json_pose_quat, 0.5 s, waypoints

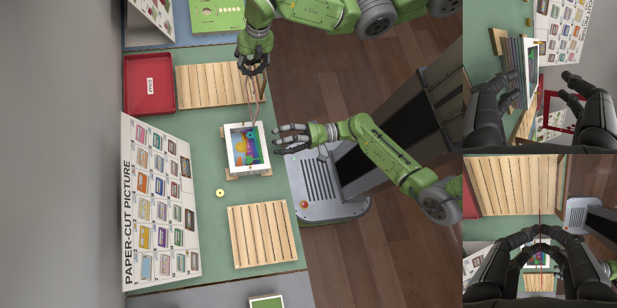R 460 -180 219, 0 0 -100, -100 -1 0, 0, tips 19 -5 145, 18 6 146, -18 6 146, -18 -5 146. L 389 13 88, 98 0 -19, 19 0 98, 67, tips 18 42 147, 18 -41 147, -18 -42 147, -18 41 147. Base. Camera 621 342 941, -9 -34 -94, -99 13 5
{"right": {"position": [0.460, -0.180, 0.219], "rotation": [0.000, 0.710, -0.705, 0.002], "gripper": 0.000, "thumb": [0.019, -0.005, 0.145], "index": [0.018, 0.006, 0.146], "middle": [-0.018, 0.006, 0.146], "ring": [-0.018, -0.005, 0.146]}, "left": {"position": [0.389, 0.013, 0.088], "rotation": [0.449, 0.547, 0.544, 0.451], "gripper": 0.067, "thumb": [0.018, 0.042, 0.147], "index": [0.018, -0.041, 0.147], "middle": [-0.018, -0.042, 0.147], "ring": [-0.018, 0.041, 0.147]}, "base": [0.000, 0.000, 0.000]}

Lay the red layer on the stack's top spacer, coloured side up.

{"right": {"position": [0.457, -0.123, 0.230], "rotation": [-0.002, 0.710, -0.705, -0.002], "thumb": [0.019, 0.023, 0.125], "index": [0.018, -0.036, 0.113], "middle": [-0.018, -0.035, 0.112], "ring": [-0.018, 0.037, 0.113]}, "left": {"position": [0.387, 0.032, 0.120], "rotation": [0.479, 0.519, 0.520, 0.480], "gripper": 0.126, "thumb": [0.018, 0.075, 0.146], "index": [0.018, -0.077, 0.145], "middle": [-0.018, -0.077, 0.145], "ring": [-0.018, 0.077, 0.145]}}
